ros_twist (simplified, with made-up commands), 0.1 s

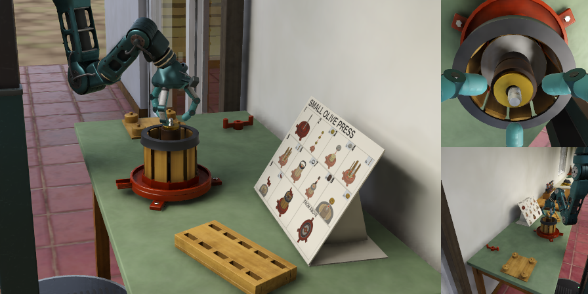R 301 -249 201, 0 -2 -100, -100 7 0, 59, tips 0 -38 143, 33 19 143, -33 19 142. Base. Camera -128 -1801 723, 32 88 -35, 94 -34 3

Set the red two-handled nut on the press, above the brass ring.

twist: {linear: {x: 0.000, y: 0.000, z: 0.000}, angular: {x: 0.00, y: 0.00, z: 0.00}}
gripper: {position: 0.130}
thumb: {thumb_x: 0.000, thumb_y: -0.144, thumb_z: 0.009}
index: {index_x: 0.128, index_y: 0.076, index_z: 0.003}
middle: {middle_x: -0.137, middle_y: 0.075, middle_z: -0.002}
cmd_vel: {linear: {x: 0.000, y: 0.000}, angular: {z: 0.00}}
